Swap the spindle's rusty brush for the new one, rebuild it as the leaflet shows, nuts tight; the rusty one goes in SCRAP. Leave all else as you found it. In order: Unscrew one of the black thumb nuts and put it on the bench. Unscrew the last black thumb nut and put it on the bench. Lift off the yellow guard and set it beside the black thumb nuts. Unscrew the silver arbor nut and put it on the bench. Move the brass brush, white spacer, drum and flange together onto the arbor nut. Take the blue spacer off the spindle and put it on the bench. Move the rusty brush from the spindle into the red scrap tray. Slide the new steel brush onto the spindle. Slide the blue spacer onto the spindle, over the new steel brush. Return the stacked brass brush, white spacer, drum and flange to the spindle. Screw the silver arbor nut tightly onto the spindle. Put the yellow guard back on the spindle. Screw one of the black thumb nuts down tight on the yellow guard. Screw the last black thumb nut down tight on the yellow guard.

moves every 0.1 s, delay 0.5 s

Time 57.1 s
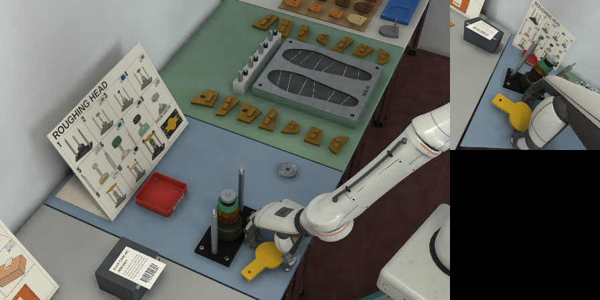C547 R531828467501600500429501570084t521513677i534619678m509619678r486557590l470555582e625685457

R491449506500531498500t500507500i500495500m500495500
R485456511499535498500t500503500i500496500m500497500
R479465516499537499500i500499500m500498500
R473479521500538499500t501509498i499495499m500494498r500500498l501501498
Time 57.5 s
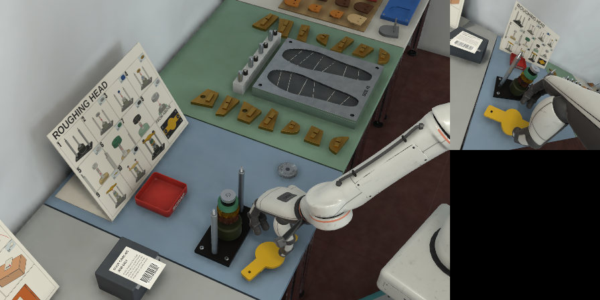C547 R531811467499600500444499583059t521526677i534607678m508606678r486557593l469555585e634683458

R467489524501539499500t500501500i500499500m500499500r500500501l501500500
R467498525500536499500t500507499i500495499m500496499r500500499l501500498
R470502525500533499500t499496501i500501501m500502501r500500501l500500501
R473504523500531500500
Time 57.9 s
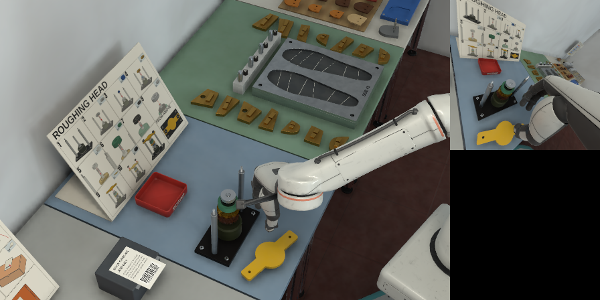C547 R525790471499600500488500599045t521533677i534600678m508600678r486557593l469555585e630684457

R480507516500523500500l500500501
R488507510500516500500i500501500
R496505504500508501500
R500501502501502501500
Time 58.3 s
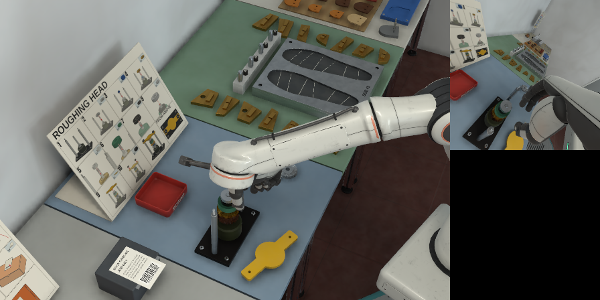C547 R512786481500600501543500590037t522538676i534596677m508596677r486557593l470555584e605693456

hold
hold
R501505501t500501500i500499500
R501511501
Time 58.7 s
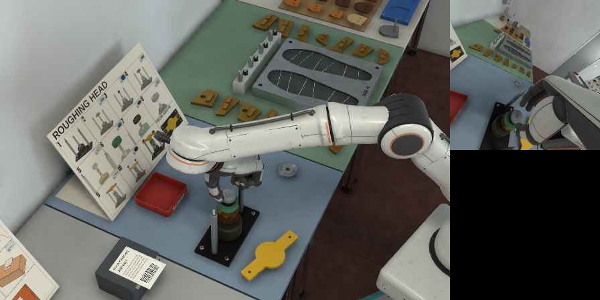C547 R504788487501600501569499572043t521534677i533598678m508598678r486557593l470556585e587707460

R501514501
R501511500t500503500i500496500m500497500
R502505500t500508500i500494500m500492500
R502501500t500505500i500494500m500494500
